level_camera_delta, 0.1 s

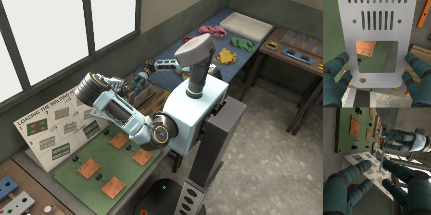R -64 978 1116, -43 18 -88, 7 -97 -23, 16, tips 19 -16 131, 19 16 131, -19 16 131, -19 -16 131. L -113 978 902, 3 100 6, 29 -7 95, 85, tips 19 50 132, 19 -51 132, -19 -51 132, -19 51 132. Base. Camera 1139, 7 70 71, 99 -10 0

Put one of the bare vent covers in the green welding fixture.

R508499544547466508500i500500500m500500500r500499500 L461513428497452500485t500479500i500535498m500535498r500467498 B500500500
